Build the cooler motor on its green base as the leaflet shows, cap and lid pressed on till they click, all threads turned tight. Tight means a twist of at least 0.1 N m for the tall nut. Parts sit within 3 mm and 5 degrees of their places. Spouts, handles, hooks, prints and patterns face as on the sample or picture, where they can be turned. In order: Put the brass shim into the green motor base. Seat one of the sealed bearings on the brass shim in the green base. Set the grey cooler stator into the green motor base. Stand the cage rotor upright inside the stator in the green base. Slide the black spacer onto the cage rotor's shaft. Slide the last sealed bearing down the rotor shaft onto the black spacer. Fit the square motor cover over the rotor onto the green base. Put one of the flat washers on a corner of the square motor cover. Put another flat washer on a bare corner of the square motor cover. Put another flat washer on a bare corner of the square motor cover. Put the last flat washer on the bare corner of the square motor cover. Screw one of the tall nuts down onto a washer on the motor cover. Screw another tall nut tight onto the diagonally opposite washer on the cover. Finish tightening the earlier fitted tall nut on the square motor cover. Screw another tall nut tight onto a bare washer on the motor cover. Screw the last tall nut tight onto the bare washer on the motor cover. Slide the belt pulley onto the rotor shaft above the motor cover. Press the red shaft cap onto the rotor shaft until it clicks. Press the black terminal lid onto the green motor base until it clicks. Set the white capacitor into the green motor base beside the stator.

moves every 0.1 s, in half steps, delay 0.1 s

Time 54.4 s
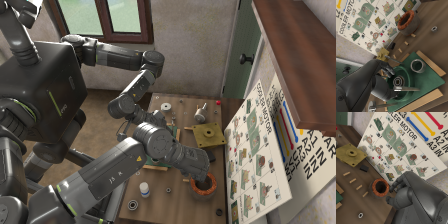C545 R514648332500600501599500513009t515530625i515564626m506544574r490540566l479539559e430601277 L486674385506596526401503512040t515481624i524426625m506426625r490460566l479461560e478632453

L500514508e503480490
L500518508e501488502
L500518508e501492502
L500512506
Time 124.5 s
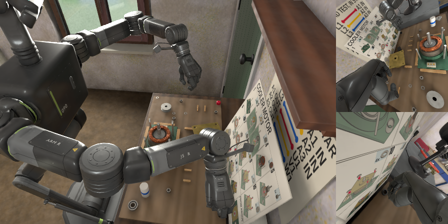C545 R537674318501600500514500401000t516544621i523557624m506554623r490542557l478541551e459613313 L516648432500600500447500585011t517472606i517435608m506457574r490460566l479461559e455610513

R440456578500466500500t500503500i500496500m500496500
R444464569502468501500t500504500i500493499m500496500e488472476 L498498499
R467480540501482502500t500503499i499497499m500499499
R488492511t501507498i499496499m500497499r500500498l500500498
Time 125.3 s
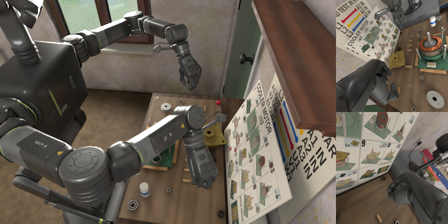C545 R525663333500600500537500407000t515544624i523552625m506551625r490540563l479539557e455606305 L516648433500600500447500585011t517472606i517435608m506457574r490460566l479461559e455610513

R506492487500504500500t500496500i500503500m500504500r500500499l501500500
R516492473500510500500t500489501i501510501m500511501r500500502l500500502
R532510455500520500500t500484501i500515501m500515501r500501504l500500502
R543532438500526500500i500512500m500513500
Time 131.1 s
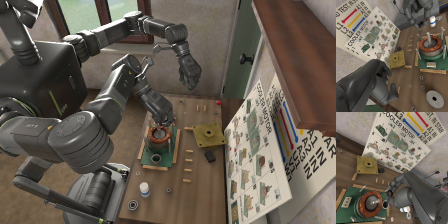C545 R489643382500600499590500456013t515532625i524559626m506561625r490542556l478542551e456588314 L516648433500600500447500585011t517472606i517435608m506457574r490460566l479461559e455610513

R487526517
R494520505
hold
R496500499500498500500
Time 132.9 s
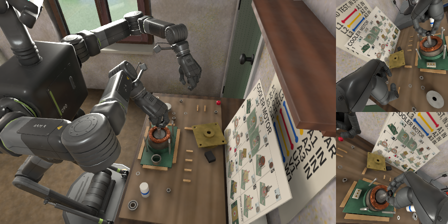C545 R486652386500600500592500462013t515532625i524559626m506561625r490543556l478542551e458593317 L516648433500600500447500585011t517472606i517435608m506457574r490460566l479461559e455610513

R498532499
R498544499
R499544498
R499544498e505518504
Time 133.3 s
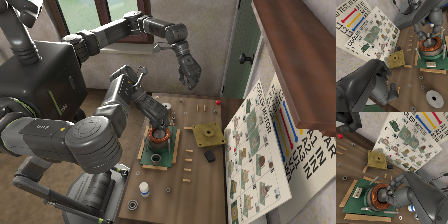C545 R486657386499600500592501462013t515532625i524559626m506561625r490543556l478542551e459596318 L516648433500600500447500585011t517472606i517435608m506457574r490460566l479461559e455611513

R497538497t501513496
R496524499
hold
hold
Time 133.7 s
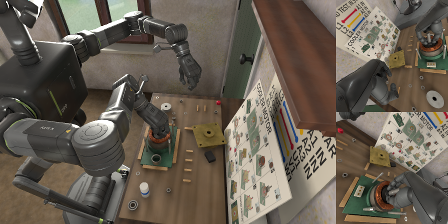C545 R486665386499600500592501462013t515532625i524559626m506561625r490543556l478542551e460600318 L516648433500600500447500585011t517472606i517435608m506457574r490460566l479461559e455610513

hold
Rt501507499i499495499m500497499
Rt500499500i500499500m500499500
Ri500501500m500501500
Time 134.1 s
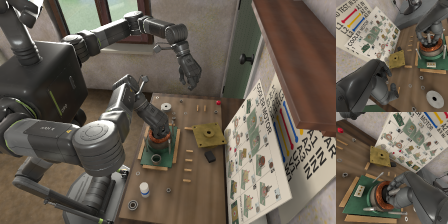C545 R486665386500600500592500462013t514532625i524559626m506561625r490543556l478542551e460600319 L516648433500600500447500585011t517472606i517435608m506457574r490460566l479461559e455610513

Rt500499500i500502500m500502500
Rt500499500i500503500m500503500
Rt500498500i500503500m500503500
Rt500497500
Rt500499500i500503500r500499502l500499502
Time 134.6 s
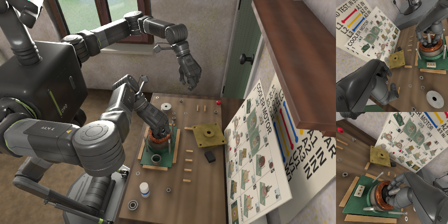C545 R486665386499600500592501462019t514529625i524563626m506564625r490543556l478542551e460600319 L516648433500600500447500585011t517472606i517435608m506457574r490460566l479461559e455610513

Rr500499504l500499503
Rl501498505
R499488498t501501499i500500499r500499507l500499503
R499470498r500499505l501498503
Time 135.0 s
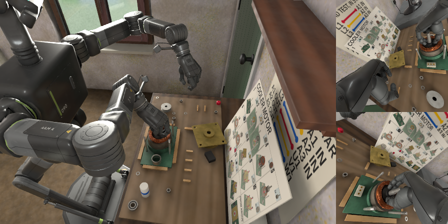C545 R486665386499600500592501462022t514528625i524565626m506565625r490542559l478541554e460600319 L516648433500600500447500585011t517472606i517435608m506457574r490460566l479461559e455610513

R499448498r500499504l501499504
R498432499r500500502l501499503
R498428499r500500502
R497438497l500500501
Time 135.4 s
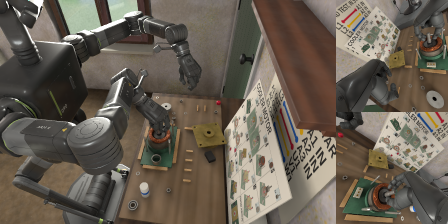C545 R486657386500600500592500462021t515529624i524565625m506565625r490541565l479539558e459595318 L516648433500600500447500585011t517472606i517435608m506457574r490460566l479461559e455610513

R497456497l500500501
hold
R498492499
hold
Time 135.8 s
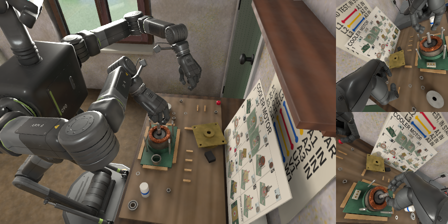C545 R486648386500600500592500461021t515529624i524565625m506565625r490541566l479539559e458591317 L516648433500600500447500585011t517472606i517435608m506457574r490460566l479461559e455610513

hold
R497482489t500493500i500506500m500506500e492484491
R497468474t500490500i500509500m500509500
R494480442501498498500
R492510412
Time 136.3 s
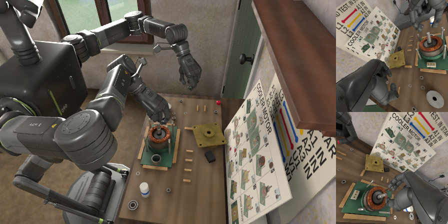C545 R486645384500600500592500462031t515524624i524570625m506570625r490541566l479539559e456589315 L516648433500600500447500585011t517472606i517435608m506457574r490460566l479461559e455610513

R491532395500496500500
R489536395
R484536397500496500500e438528405
R477536401500496500500e429522408
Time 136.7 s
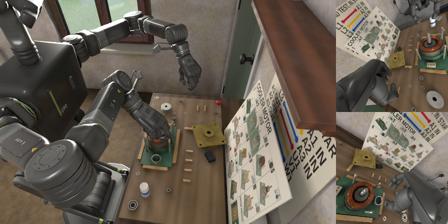C545 R485648369500600500593500463040t515519624i524574625m506574625r490541566l479539559e448593297 L516648432500600500447500585011t517472606i517435608m506457574r490460566l479461559e455610513

R470534404500496500500
R462534403500496500500
R455536405500496500500
R448536408
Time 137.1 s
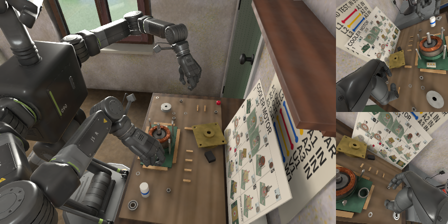C545 R480656347500600500594500466040t515519624i524574625m506574625r490541566l479539559e432599279 L516648433500600500447500585011t517472606i517435608m506457574r490460566l479461559e455610513

R445536411500496500500
R448540416
R457546433
R468552453499498502500
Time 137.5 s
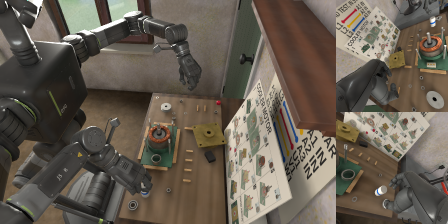C545 R470664329500600501595500469040t515519624i524574625m506574625r490541566l479539559e409607266 L516648432500600500447500585011t517472606i517435608m506457574r490460566l479461559e455610513

R483550474e464514489
R493544490
R499528498
R498514499
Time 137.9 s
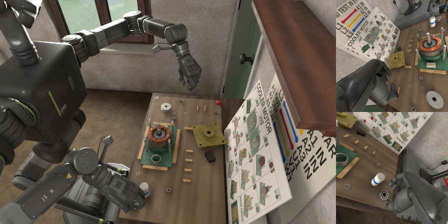C545 R465674322500600500595501470040t515519624i524574625m506574625r490541566l479539559e400611263 L516648432500600500447500585011t517472606i517435608m506457574r490460566l479461559e455610513

hold
R498500499
hold
R500500500
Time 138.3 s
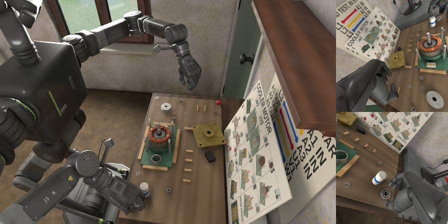C545 R465676322499600500595501470040t515519624i524574625m506574625r490541566l479539559e400611263 L516648432500600500447500585011t517472606i517435608m506457574r490460566l479461559e455610513

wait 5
R499498502
hold
hold
hold
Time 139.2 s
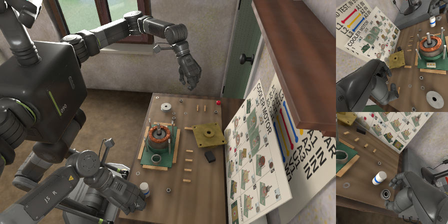C545 R466676322499600500595501470040t515519624i524574625m506574625r490541566l479539559e401611263 L516648432500600500447500585011t517472606i517435608m506457574r490460566l479461559e455610513

R499512502
R501526502
R501534502
R499530502
R498518501
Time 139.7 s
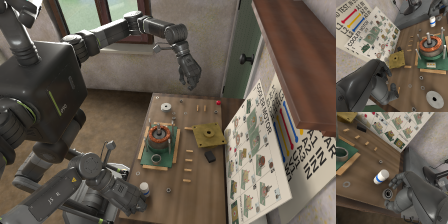C545 R466681322499600500595501470040t515519624i524574625m506574625r490541566l479539559e402613264 L516648432500600500447500585011t517472606i517435608m506457574r490460566l479461559e455610513

hold
R498502499
R498502499500500500500m501501500
hold
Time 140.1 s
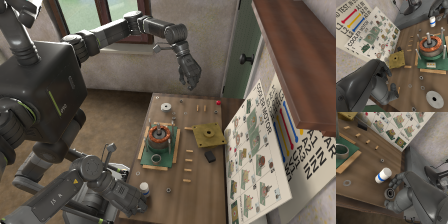C545 R466683322500600500595500470040t515519624i524574625m506574625r490541566l479539559e403614264 L516648432500600500447500585011t517472606i517435608m506457574r490460566l479461559e455610513

Ri500501501
Rt500504500i500496500m500496500
hold
Rt500504500i500495500m500495500
Rt500503500i500495500m500496500
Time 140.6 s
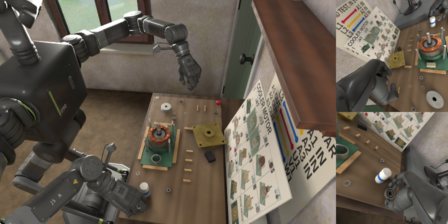C545 R466683322500600500595500470035t515522624i524572625m507570625r490541566l479539559e402614264 L516648432500600500447500585011t517472606i517435608m506457574r490460566l479461559e455610513

Rt500503500m500496500
Rt500503500i500494499m500495500
Rt500498500m500501500
Ri500494500m500501500
Ri500499500
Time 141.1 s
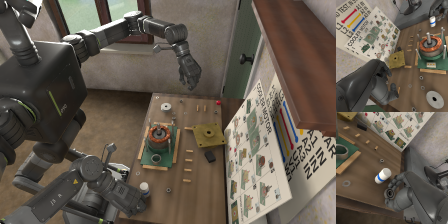C545 R466683322501600500595499470030t515524624i524569625m507567625r490541566l479539559e402614264 L516648432500600500447500585011t517472606i517435608m506457574r490460566l479461559e455610513

Rt501512498i499496499m499493498r500500499l500500499
Rt502526493i498489497m499487496r500500497l501500497
Rt503535487i498484494m499483493
Rt503532488i498483494r500500497
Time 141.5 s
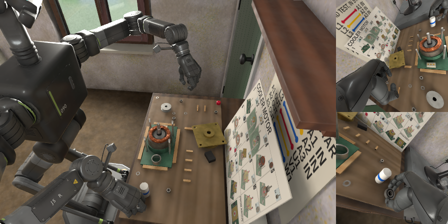C545 R466683322500600500595500470026t516526624i524567625m506567625r490541565l479539558e403614264 L516648432500600500447500585011t517472606i517435608m506457574r490460566l479461559e455610513

Ri498482494m500482492r500500497l501501498
R498498501l501500498
R498490501r500500497l500500498
R498480501m499482493r500500497l500500498
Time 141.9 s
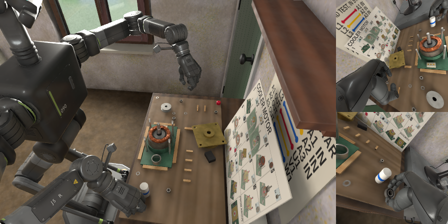C545 R466683322500600500595500470025t516527624i525566625m507566625r490541562l479540555e403614264 L516648432500600500447500585011t517472606i517435608m506457574r490460566l479461559e455610513

R498468499
R498470499t503532487i497484495r500501497l500501498
R500482500
R500492500
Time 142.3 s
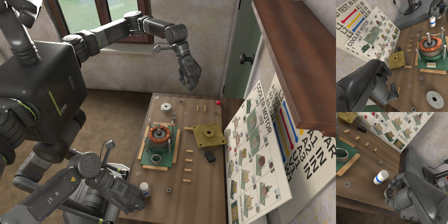C545 R466678322500600500595500470024t515526624i525565625m507566625r490541559l479540553e401613263 L516648432500600500447500585011t517472606i517435608m506457574r490460566l479461559e455610513

Rr500501498l500501499
hold
R499496502
R499476502
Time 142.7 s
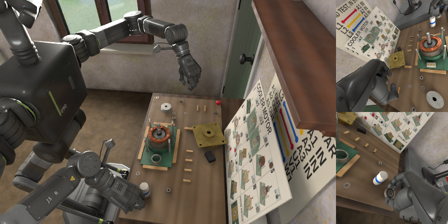C545 R466678322500600500595500470024t515527624i525566625m507566625r490542556l478541551e401612263 L516648432500600500447500585011t517472606i517435608m506457574r490460566l479461559e455610513

R504452507
R515426521e525470507
R528416540e556456516
R545424559
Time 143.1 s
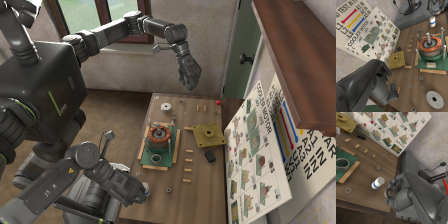C545 R468667325500600500595500470024t515527624i525566625m507566625r490542556l478541551e403609264 L516648432500600500447500585011t517472606i517435608m506457574r490460566l479461559e455610513

R556440573
R562456581
R561464585
R553466591e598462572
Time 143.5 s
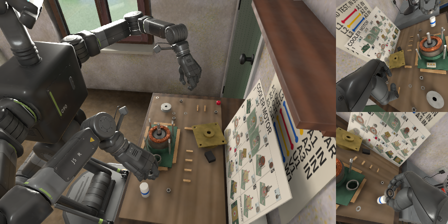C545 R479657339499600500595501470024t515527624i525566625m507566625r490542556l478541551e422601272 L516648432500600500447500585011t517472606i517435608m506457574r490460566l479461559e455611513

R543464596
R531462601
R518462603501500498500
R506462606
